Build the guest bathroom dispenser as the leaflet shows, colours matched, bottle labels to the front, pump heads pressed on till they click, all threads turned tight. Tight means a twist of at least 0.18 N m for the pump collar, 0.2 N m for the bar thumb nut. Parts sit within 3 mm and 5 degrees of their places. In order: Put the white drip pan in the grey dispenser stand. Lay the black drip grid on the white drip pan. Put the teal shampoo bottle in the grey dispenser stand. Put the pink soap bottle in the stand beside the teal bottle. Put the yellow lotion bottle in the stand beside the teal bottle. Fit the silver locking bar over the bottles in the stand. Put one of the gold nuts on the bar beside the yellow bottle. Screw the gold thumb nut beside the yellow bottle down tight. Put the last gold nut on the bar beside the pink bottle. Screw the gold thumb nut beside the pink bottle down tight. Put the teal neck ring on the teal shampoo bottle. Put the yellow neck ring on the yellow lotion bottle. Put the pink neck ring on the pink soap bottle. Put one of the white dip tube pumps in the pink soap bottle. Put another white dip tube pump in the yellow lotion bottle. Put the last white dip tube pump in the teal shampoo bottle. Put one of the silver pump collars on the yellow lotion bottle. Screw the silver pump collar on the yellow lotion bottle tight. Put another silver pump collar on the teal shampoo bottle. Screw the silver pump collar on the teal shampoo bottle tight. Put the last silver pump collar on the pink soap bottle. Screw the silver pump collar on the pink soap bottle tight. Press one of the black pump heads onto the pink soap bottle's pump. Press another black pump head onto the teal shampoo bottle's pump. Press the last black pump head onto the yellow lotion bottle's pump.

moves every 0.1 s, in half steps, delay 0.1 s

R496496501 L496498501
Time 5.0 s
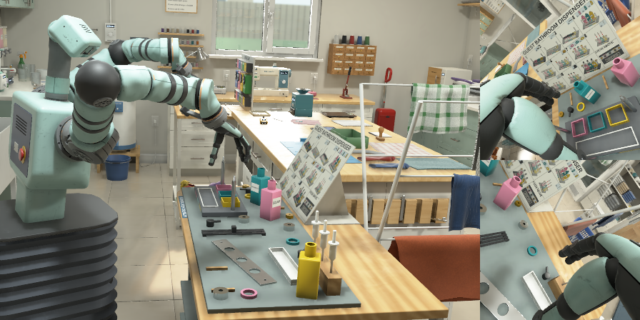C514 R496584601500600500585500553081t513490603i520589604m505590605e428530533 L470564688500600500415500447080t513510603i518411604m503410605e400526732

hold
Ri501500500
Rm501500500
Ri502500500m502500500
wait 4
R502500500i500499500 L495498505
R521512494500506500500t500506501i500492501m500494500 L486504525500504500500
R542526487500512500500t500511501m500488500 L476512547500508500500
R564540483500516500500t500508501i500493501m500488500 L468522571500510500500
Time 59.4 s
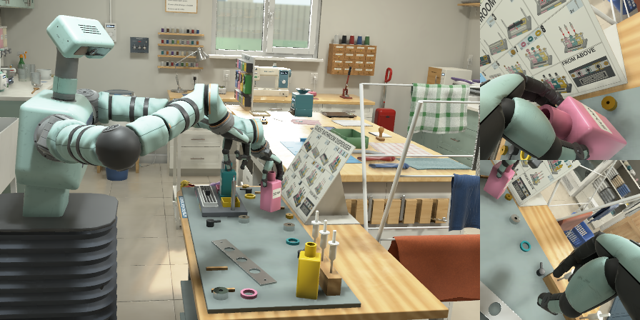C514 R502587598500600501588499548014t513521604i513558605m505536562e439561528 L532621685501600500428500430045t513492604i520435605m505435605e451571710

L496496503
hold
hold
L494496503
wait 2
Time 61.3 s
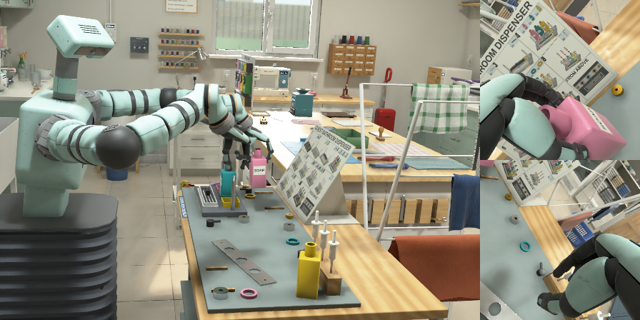C514 R502587598500600501588499548014t513521604i513558605m505536562e439561528 L521605700501600502401501486044t512492604i520435605m505435605e439565745

L475466533500536502500
L477466532500536502500
L477466532500536502500
L475466531500536500500
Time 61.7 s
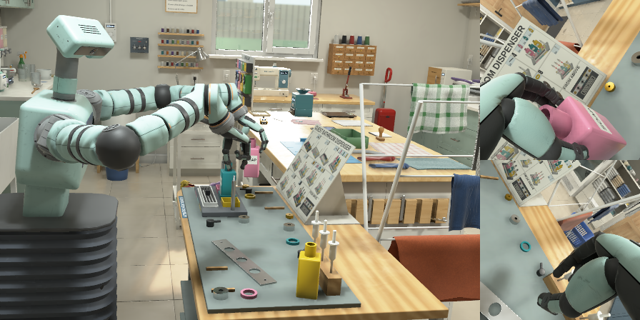C514 R502587598500600501588499548014t513521604i513558605m505536562e439561528 L515598708500600502402500518044t512492604i520435605m505435605e431564755

L475468531500536500500
L475472533500536502500
L477476532500536502500
L477480530500538502500
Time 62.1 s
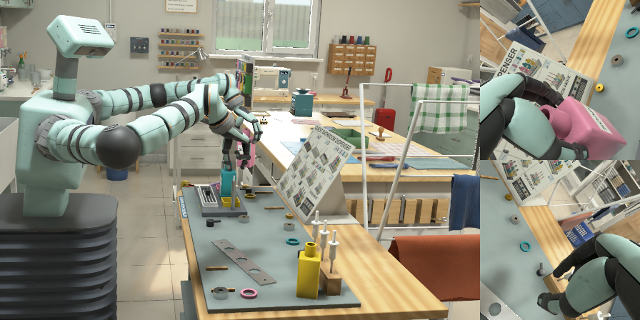C514 R501587598500600501588499548014t513521604i513558605m505536562e439561528 L510592714501600502409500541044t512492604i520435605m505435605e427564759

L477482530500538502500
L477486530500536502500
L475490531500536502500
L475492531500536500500
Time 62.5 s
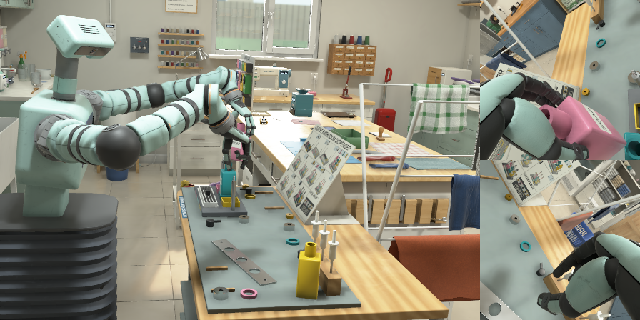C514 R502587598500600501588499548014t513521604i513558605m505536562e439561528 L506589720500600502424499565044t512492604i520435605m505435605e424565762

L477496530502536500500
L477500530502536502500
L477502530500536502500
L477506530500536502500
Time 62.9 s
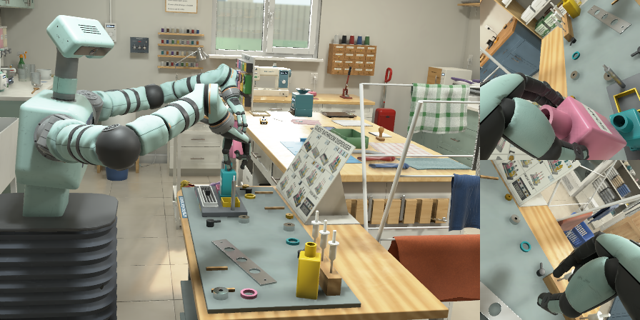C514 R501587598500600501588499548014t513521604i513558605m505536562e439561528 L501588727501600503446498584044t512492604i520435605m505435605e422566764

L475520531500536502500
L477540528502534502500
L480566524502530502500
L483586519500524502500
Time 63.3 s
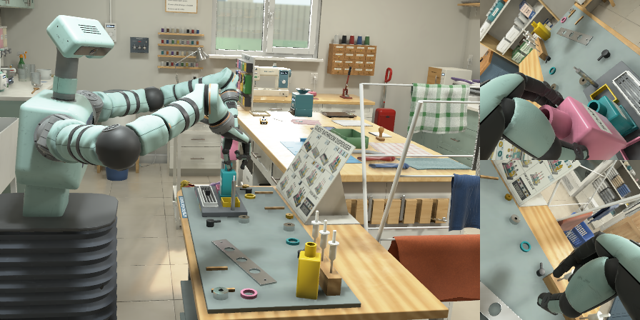C514 R501587598500600501588499548014t513521604i513558605m505536562e439561528 L496594734501600503471498596044t512492604i520435605m505435605e422570764

L486584515500518502500e498538498
L492570510502512502500e499530496
L493552505502506500500e502524498
L496536501500502500500
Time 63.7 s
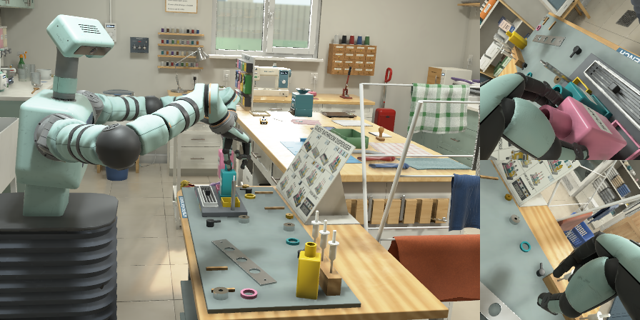C514 R502587599500600501588499548014t513521604i513558605m505536562e439561528 L493612737500600503485497599044t512492604i520435605m505435605e421578764

L498516500
hold
hold
hold
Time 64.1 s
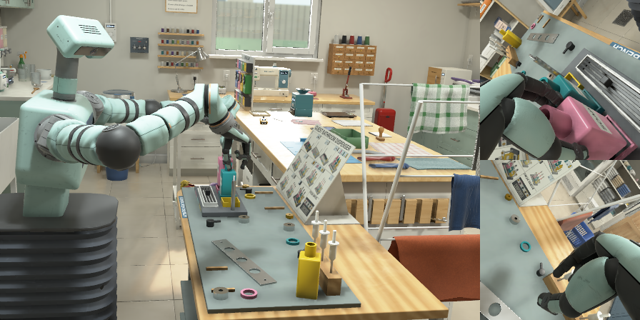C514 R501587598500600501588499548014t513521604i513558605m505536562e439561528 L493617738500600503486497599044t512492604i520435605m505435605e421580764

hold
hold
L500496498
hold
L498498498
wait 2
L498506498
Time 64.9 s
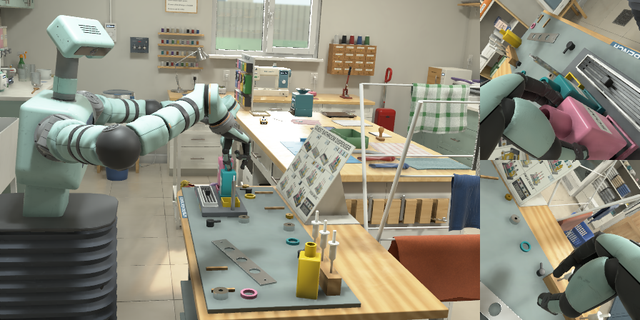C514 R502587598500600501588499548014t513521604i513558605m505536562e439561528 L493617737500600503486497599044t512492604i520435605m505435605e421580764

L498518498500498500500
L496524499
L496524499
L498516500
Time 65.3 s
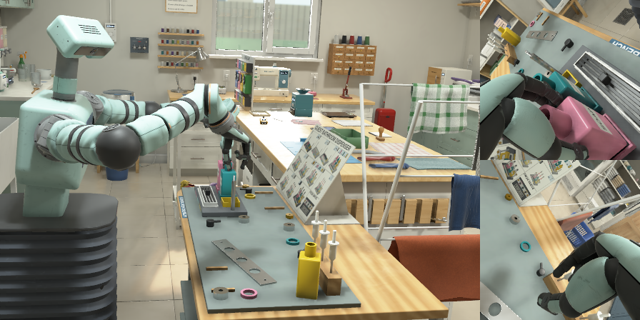C514 R502587598500600501588499548014t513521604i513558605m505536562e439561528 L493621737500600503485497599044t512492604i520435605m505435605e420582764

L498506500
hold
hold
hold
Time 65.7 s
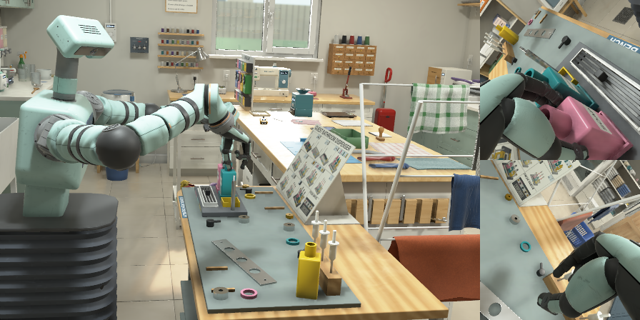C514 R501587598500600501588499548014t513521604i513558605m505536562e439561528 L493624737500600503485497599044t512492604i520435605m505435605e420584764

Ri500502501m500500501
Rt499493501i500509502m499501510
Rt499482501i501517501m498511528
Rt500473500i504524500m498535540
Rt500475498i506520498m500546533
Ri505514498m502542516
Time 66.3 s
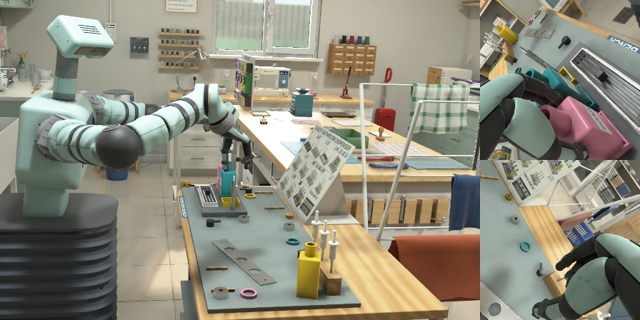C514 R502587598500600501588499548042t512505606i514574607m504545590e439561528 L493624737500600503485497599044t512492604i520435605m505435605e420584764

Ri504508498m502525502
Ri502504499m501512499
hold
Lt500490499i500505500m500506499
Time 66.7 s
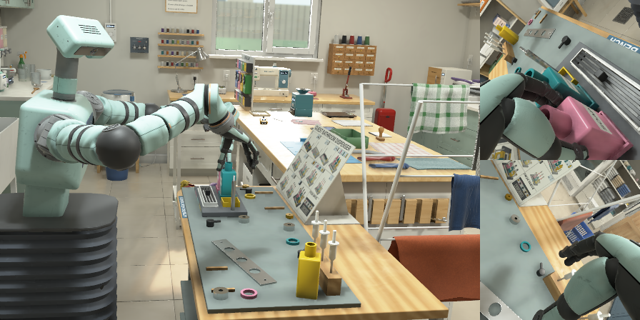C514 R502587598500600501588499548081t512490603i520589604m505588605e439561528 L493624737500600503485497599044t512492604i520435605m505435605e420584764

Lt499500500i500501500m500501500
Lt500501500i500499500m500499500
Lt500501500i500498500m500498500
Lt500501500i500497500m500497500
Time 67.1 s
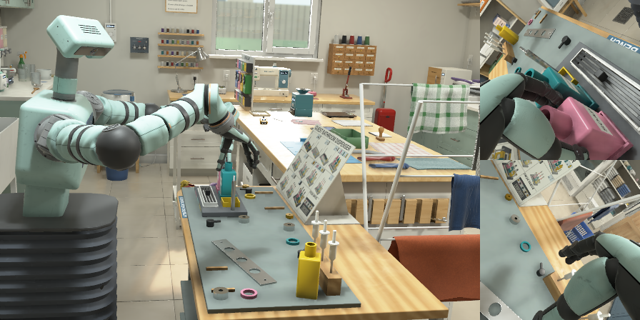C514 R501587598500600501588499548081t512490603i520589604m505590605e439561528 L493624737500600503485497599048t512495604i520434605m505434605e420584764

Lt500502500i500497500m500497500
Lt501506500i500492500m500491500
Lt501504500
Lt501502500
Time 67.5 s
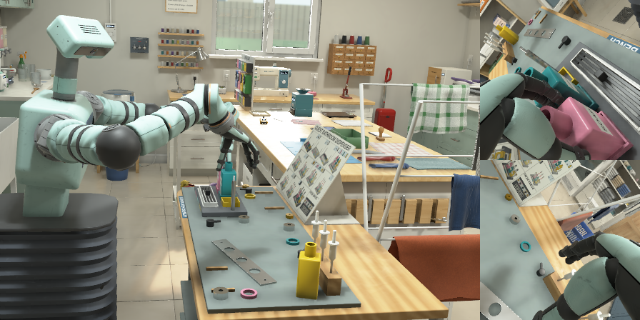C514 R501587598500600501588499548081t512490603i520589604m505590605e439561528 L493624737500600503485497599057t512498604i520428605m505428606e420584764

Lt500498500
L498484498i500499500
L498460498
L493438497500494500500
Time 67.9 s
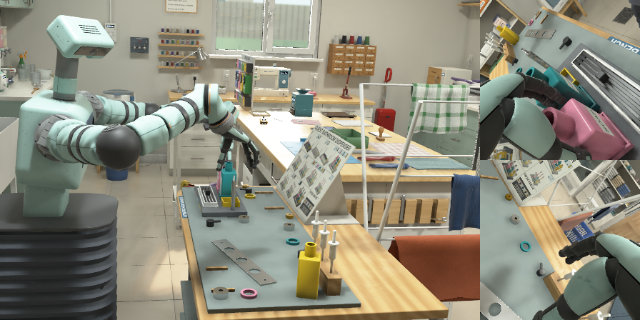C514 R502587598500600500588500548081t512490603i520589604m505590605e439561528 L493620737500600503485497599060t513498604i520425605m505424605e421582764

L491430495500482500500
L488436492500474498500
L484452491498468498500
L484464491498466498500
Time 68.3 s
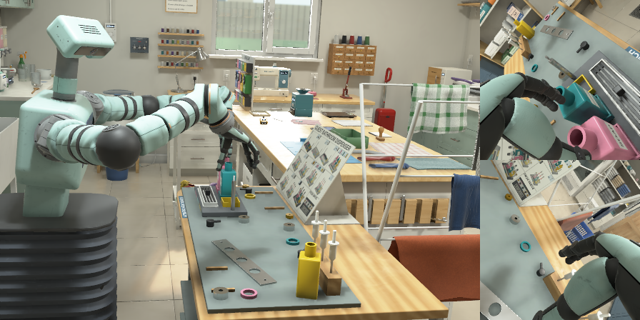C514 R501587598500600501588499548081t512490603i520589604m505590605e439561528 L492608736500600503470497595060t513497604i520425605m505424605e417577767

L486470490498466500500
L486474490498466500500
L486474490498466498500
L486474490498466498500
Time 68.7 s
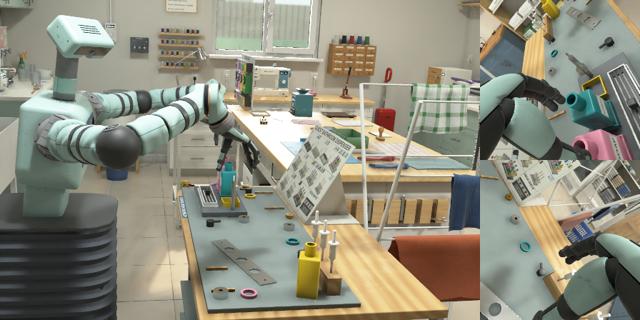C514 R502587598500600501588499548081t512490603i520589604m505590605e439561528 L489602733500600502446498584060t513497604i520425605m505424605e410573772

L484474491498466500500
L484474489498466500500
L486474488500466498500
L486474490500466498500
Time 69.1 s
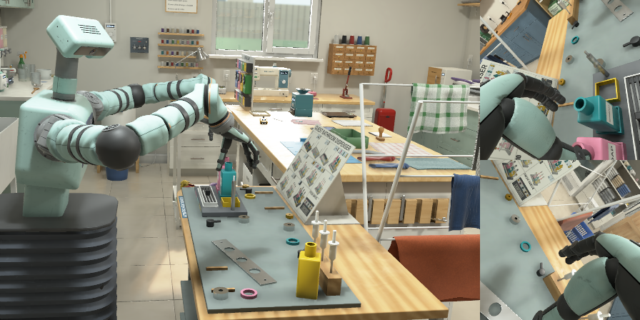C514 R501587598500600501588499548081t512490603i520589604m505590605e439561528 L486597731500600501426499567060t513497604i520425605m505424605e404568774

L486474490498466500500
L486474490498466500500
L486474490498466498500
L486474490500468498500
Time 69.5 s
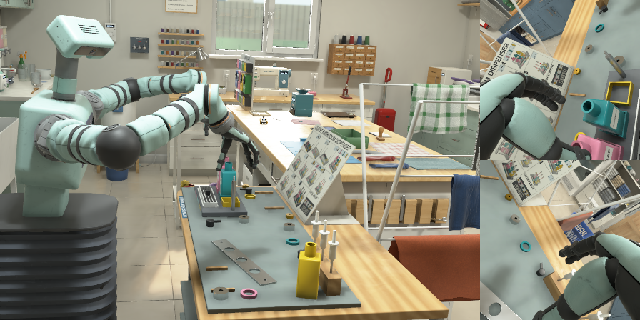C514 R502587598500600501588499548081t512490603i520589604m505590605e439561528 L483591729501600500409500542060t513497604i520425605m505424605e400561776

L486474490500468500500
L488478492498472500500
L491484493498480500500
L493488495500488500500
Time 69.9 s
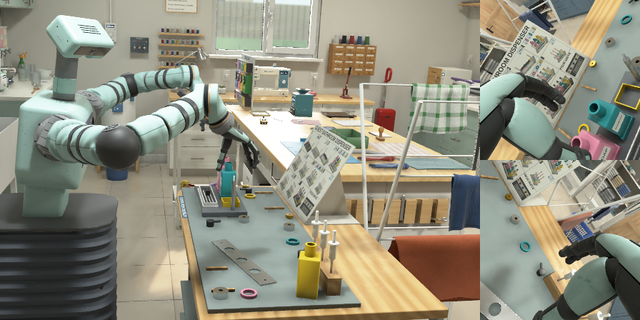C514 R501587598500600501588499548081t512490603i520589604m505590605e439561528 L481587727501600500403501524060t513497604i520425605m505424605e399558775

hold
hold
hold
B503497500
B513488500
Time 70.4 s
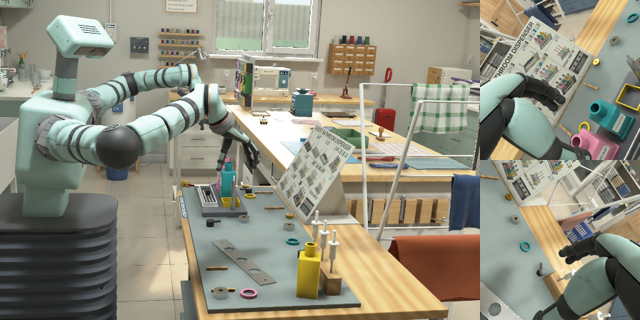C514 R502587598500600501588499548081t512490603i520589604m505590605e439561528 L481587727501600500402501520060t513497604i520425605m505424605e399557775

B523479501
B529473501
B528474501
B520482501
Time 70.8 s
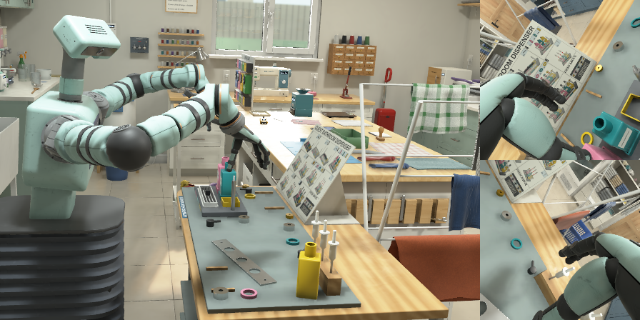C514 R511586593501600500588499548081t512490603i520589604m505590605e449562522 L490587721501600500402501520060t513497604i520425605m505424605e410557768

hold
hold
hold
hold
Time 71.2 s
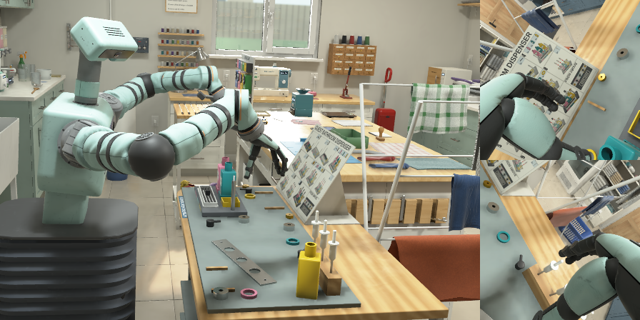C514 R516586589501600500587499549081t512490603i520589604m505590605e455561518 L495586717501600500402501520060t513497604i520425605m505424605e413557765

hold
hold
hold
hold
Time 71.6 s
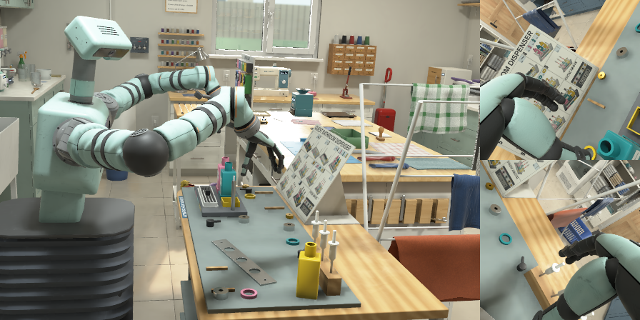C514 R518587588500600501587500548081t512490603i520589604m505590605e455562519 L497587717500600500402500520060t513497604i520425605m505424605e415557765

hold
hold
R510508488500490500500t500503501i500496501m500496500
R523524472500480500500t500504501i500495501m500495500
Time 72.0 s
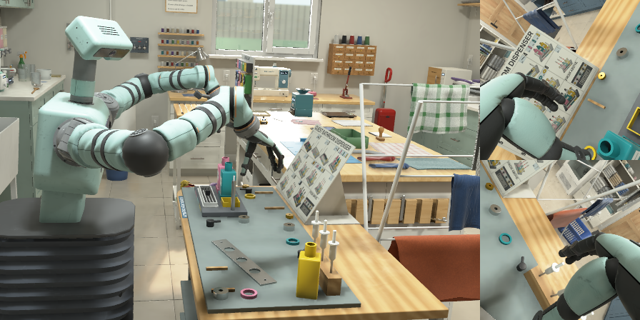C514 R517586589501600500587499549081t512490603i520589604m505590605e455561518 L495586717501600500402501520060t513497604i520425605m505424605e414557765

R531534458500474500500i500495501m500495500
R534538449500468500500t500505501i500497500m500496500
R534538449500464500500t500506501i500498500m500498500
R536540451500464498500t500502500m500498500
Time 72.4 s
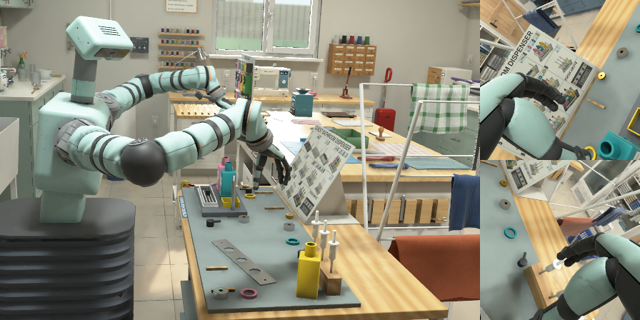C514 R525595579500600501574500567076t512495605i520583605m505584605e454569517 L496587717501600500402501520060t513497604i520425605m505424605e414557765

R538540451500464498500t500504500i500499500m500498500
R538540449498464498500t500499500i500501500m500499500
R538540449498466498500i500501500
R538540451498466498500
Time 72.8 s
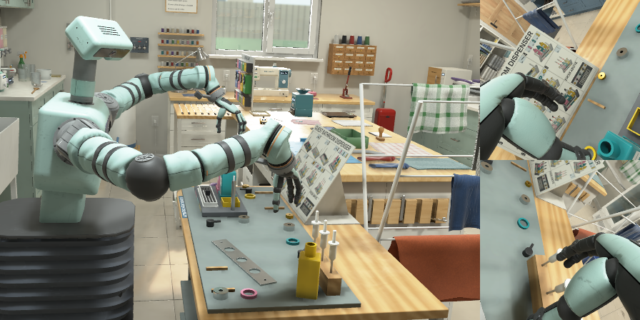C514 R533603569500600501555499583071t512498605i520582605m505582605e457575519 L496587717501600500402501520060t513497604i520425605m505424605e414557765

R538538451498464498500
R536538451498464498500
R531534458498470498500
R525530467496476499500
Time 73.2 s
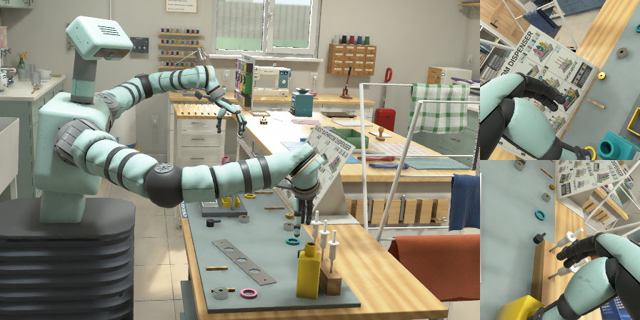C514 R542613558500600501531499595074t512496605i520583605m505582605e466580528 L496587717501600500402501520060t513497604i520425605m505424605e414557765

R513528481496486499500
R503524493498494498500
R498514498
R496502501498500500500
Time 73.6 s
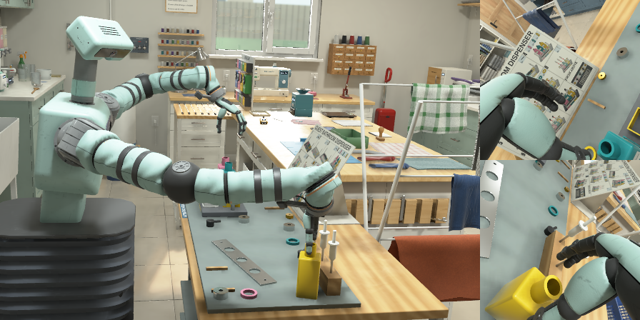C514 R546620553500600501519499598074t512496605i520583605m505582605e472581537 L496587717501600500402501520060t513497604i520425605m505424605e414557765

hold
hold
hold
hold
hold
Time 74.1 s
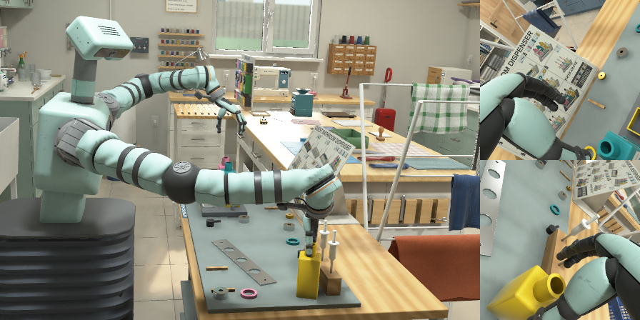C514 R546621554500600500519500598074t512496605i520583605m505582605e472581538 L496587717501600500402501520060t513497604i520425605m505424605e414557765

R496496503
hold
R496496501
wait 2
R493478505500504500500
R486460513500510500500
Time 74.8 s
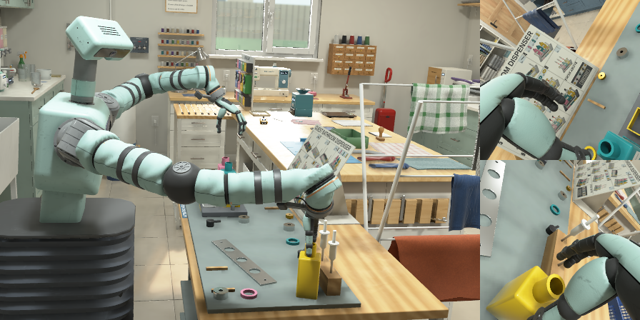C514 R546620554500600500519500598074t512496605i520583605m505582605e472581536 L496587717501600500402501520060t513497604i520425605m505424605e414557765

R476456525500518500500
R466456536500526500500
R459456546502532500500
R456456548502536500500
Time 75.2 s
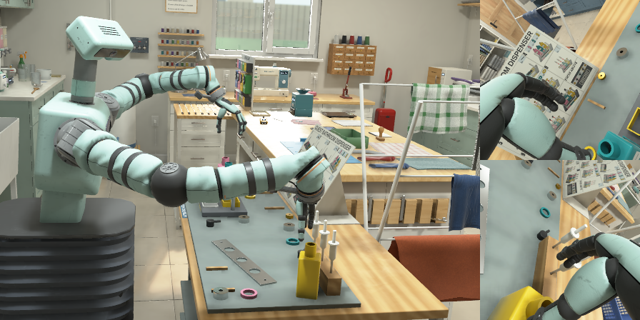C514 R541612559500600499532501595074t512496605i520583605m505582605e465580528 L496587717501600500402501520060t513497604i520425605m505424605e414557765

R456456548502536500500
R458454550502534500500
R458454550502534500500
R458456548502536500500
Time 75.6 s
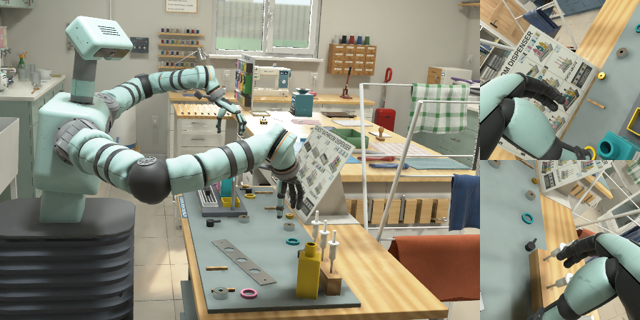C514 R532603569501600499556501583074t512496605i520583605m505582605e456575519 L496587717501600500402501520060t513497604i520425605m505424605e414557765

R458456548502536502500
R458454548502534502500
R459456546502532500500
R463460541502530500500
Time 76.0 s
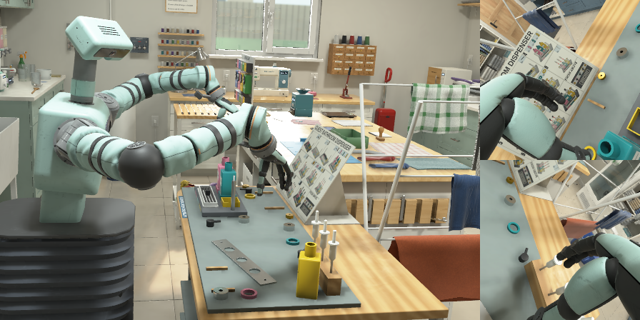C514 R523594580500600499576500565074t512496605i520583605m505582605e453566516 L496587717501600500402501520060t513497604i520425605m505424605e414557765

R469468534502524500500
R480476524500518500500
R488486510500510502500
hold
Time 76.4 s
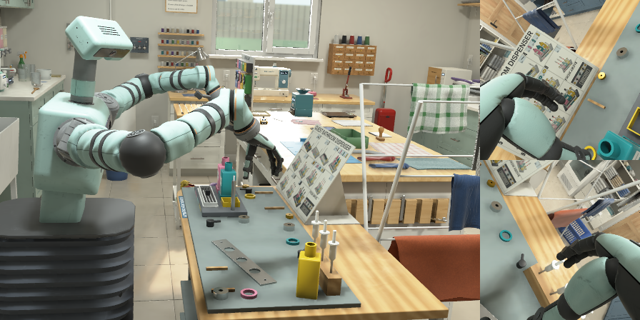C514 R517587587501600499587499549074t512496605i520583605m505582605e454561517 L496587717501600500402501520060t513497604i520425605m505424605e414557765

hold
hold
hold
hold
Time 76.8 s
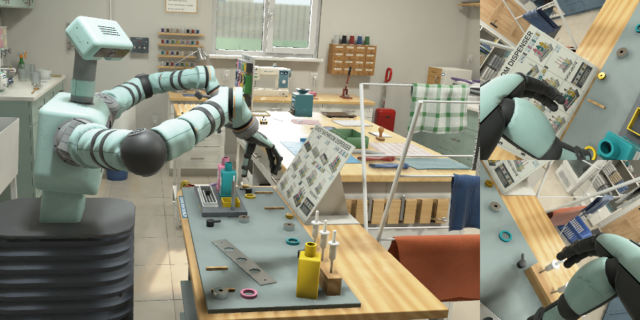C514 R516587587500600500588500548074t512496605i520583605m505582605e454561518 L496587717501600500402501520060t513497604i520425605m505424605e414557765

B500496500
B500488500
R499498496 B500480500
B500472500
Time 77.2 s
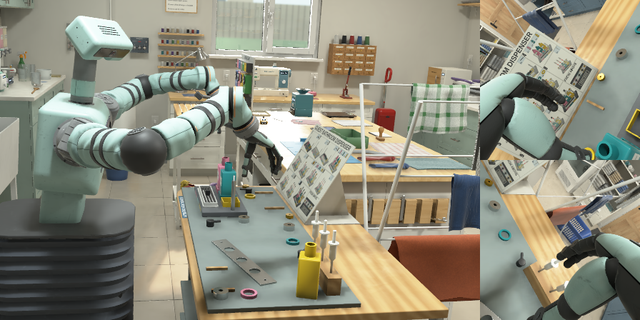C514 R517586584500600499588500548074t512496605i520583605m505582605e454561513 L497587713501600500402501520060t513497604i520425605m505424605e415557760

B500464500
B500457501
B500451501
B500445500
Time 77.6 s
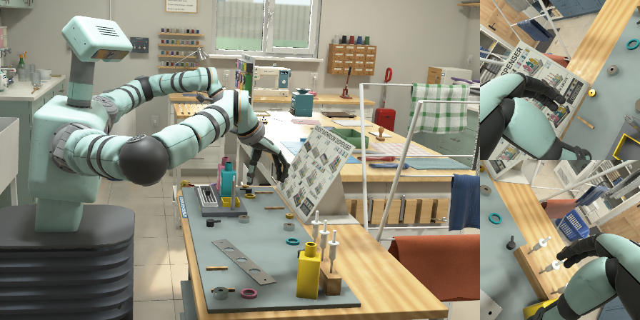C514 R520587565500600500588500548074t512496605i520583605m505582605e458561495 L500587694501600500402501520060t513497604i520425605m505424605e418557742

B500441500
B500437501
B500434501
B500431500
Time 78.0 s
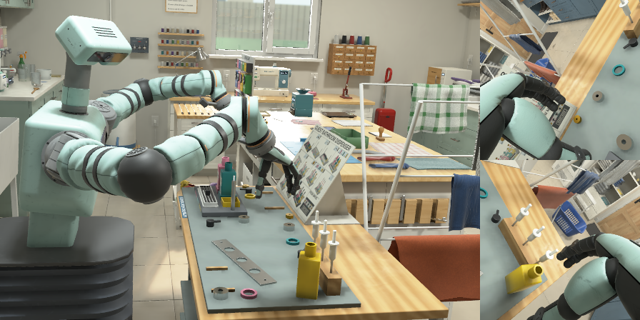C514 R524587542500600500588500548074t512496605i520583605m505582605e461561475 L503587671501600500402501520060t513497604i520425605m505424605e421557722

B500430500
B501431500
B501433501
B500435501
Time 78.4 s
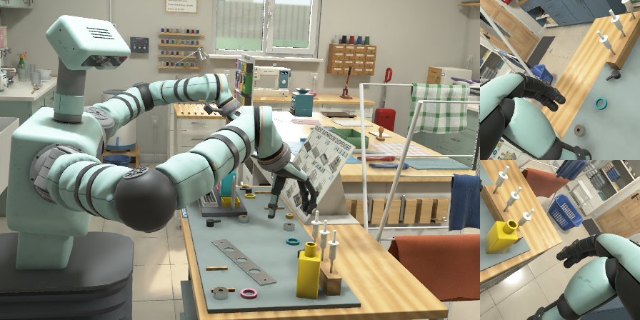C514 R529587511500600500588500548074t512496605i520583605m505582605e466561445 L508586640501600500402501519060t513497604i520425605m505424605e426557692

B500438500
B500442500
B500447501
B500453501
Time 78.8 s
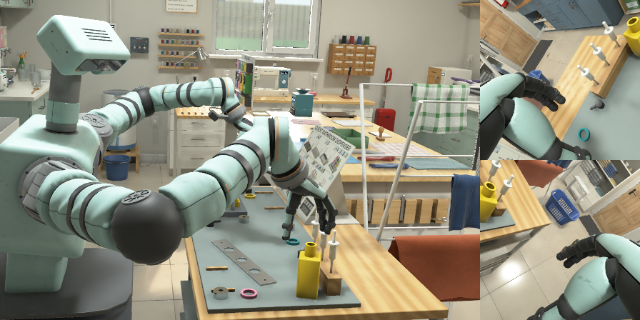C514 R533587484500600500588500548074t512496605i520583605m505582605e471561417 L513587613501600500402501519060t513497604i520425605m505424605e430557664

B500460500
R497496507 B500467500
B500474500
B500482500
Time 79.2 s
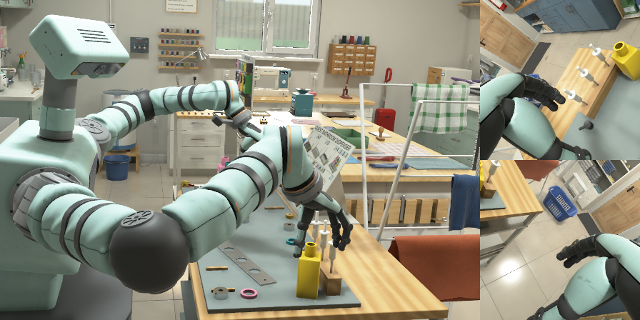C514 R536587468500600500588500548074t512496605i520583605m505582605e474561400 L515587597501600500402501519060t513497604i520425605m505424605e433557646

B500491500
hold
hold
hold
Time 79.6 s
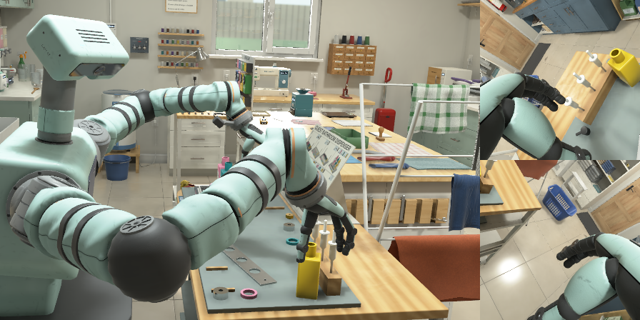C514 R537587464500600500588500548074t512496605i520583605m505582605e475561395 L516587594501600500402501519060t513497604i520425605m505424605e433557641

hold
hold
L504502487500490500500t500502500i500497500m500497500
L511510480500480500500t500507500i500493500m500493500
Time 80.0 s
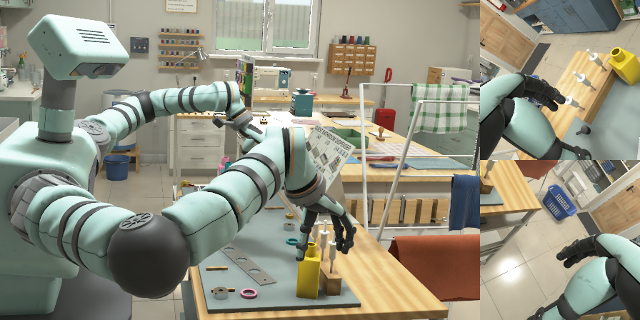C514 R537587465500600500588500548074t512496605i520583605m505582605e475561395 L516587594501600500402501518060t513497604i520425605m505424605e434557641

L516516475500474500500i500493500
L519520470500468500500
L521522468500466500500
L520520466500464500500
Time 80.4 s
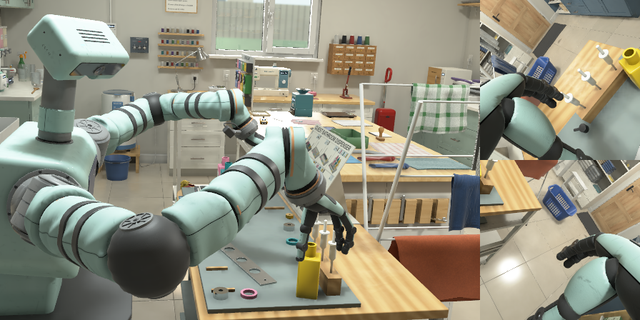C514 R537587465500600500588500548074t512496605i520583605m505582605e475561395 L520591588500600500400500496074t513504604i520417605m505418605e441558639

L520520466500464498500
L520520466500464498500
L520520466500464500500
L520522466500464500500
